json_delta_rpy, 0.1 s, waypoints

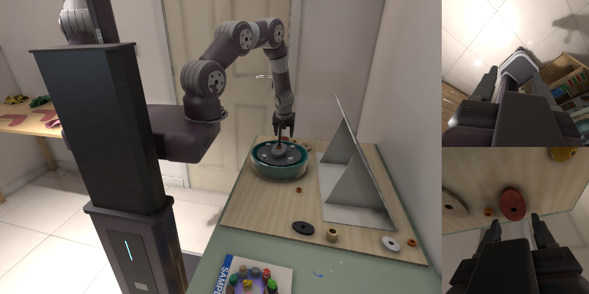R 501 -405 855, 42 -3 -91, 8 100 1, 59. L 295 356 1006, 0 0 -100, 58 -82 0, 66. Base. Camera -603 -441 1367, 84 27 -47, 27 -96 -6

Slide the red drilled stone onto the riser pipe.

{"right": {"position": {"x": 0.3, "y": 0.2, "z": -13.1}, "rotation": {"roll": 0.0, "pitch": -0.1, "yaw": 0.0}}, "left": {"position": {"x": -0.3, "y": 0.2, "z": 0.0}}, "base": {"forward": 0.0, "left": -0.1, "turn_left": 0.0}}
